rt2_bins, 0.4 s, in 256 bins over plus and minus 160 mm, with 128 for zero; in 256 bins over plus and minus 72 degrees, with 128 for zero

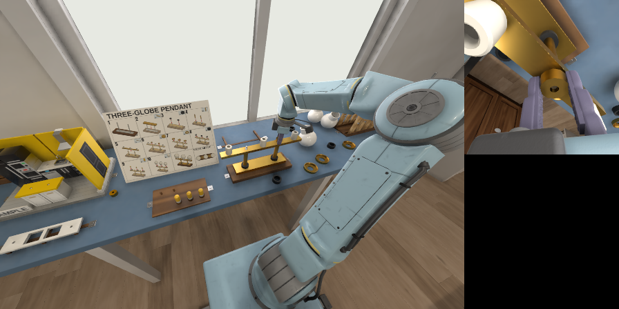R 444 -194 1018, 0 0 -100, 87 -49 0, 25. Base. Camera 18 159 1430, 69 -23 -69, -32 -95 0

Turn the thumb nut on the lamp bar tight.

0 134 133 128 128 128 46 226 128 128 128
